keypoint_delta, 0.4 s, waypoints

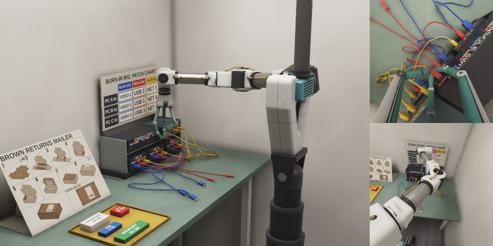R -101 634 2234, -2 100 -5, -91 0 40, 9, tips 0 -7 200, 14 9 203, -9 4 201. Base. Camera 781, 0 25 97, 100 0 0

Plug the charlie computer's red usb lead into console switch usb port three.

R502500498478502513487498509t500517494i474493491m518493493 B500500500
